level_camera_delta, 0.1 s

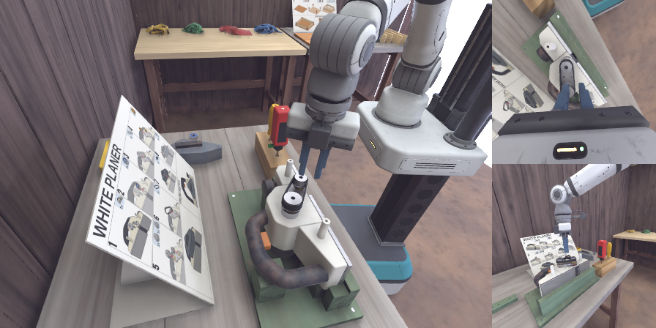R 137 320 385, 1 100 0, 95 -1 -32, 18. Base. Camera 537, 3 63 78, 100 -4 0

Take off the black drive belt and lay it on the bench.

R500510500 B500500500
